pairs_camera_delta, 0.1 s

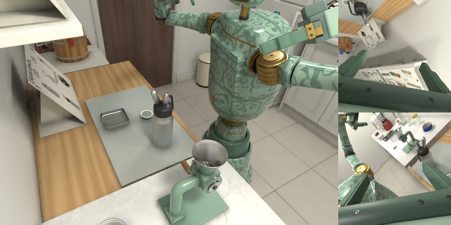R 36 -417 893, 21 86 -46, -93 33 19, 110. L 201 -135 465, -87 28 41, -33 27 -90, 110. Base. Camera 694, 3 -78 -63

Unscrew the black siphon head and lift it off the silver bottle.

R: position x=-2 y=+11 z=+1 rotation rx=-0.8 ry=-0.3 rz=+0.4 | L: position x=-5 y=-1 z=+7 rotation rx=-1.1 ry=+1.8 rz=-0.7 | base forward=+0 left=+0 turn_left=+0.0
